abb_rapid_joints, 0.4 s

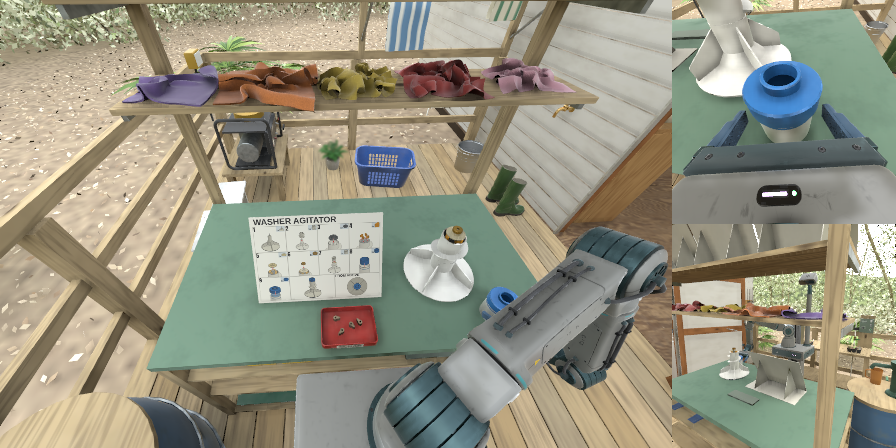R joints 60 67 -21 107 99 80 11, 347 -400 48, 87 16 -47, 18 -98 -1, 108. Torso joints 613. Base. Camera 4 145 826, 70 -4 -71, -6 -100 0
MoveAbsJ [60.1,67.3,-20.8,107.4,98.7,80.0,10.6], vmax, fine, tool0;
g_MoveTo 108.0;
Set_torso [612.6];
Set_base [0.0,0.0,0.0];

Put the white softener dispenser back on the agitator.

MoveAbsJ [58.2,68.0,-20.2,106.9,100.9,79.1,11.0], vmax, fine, tool0;
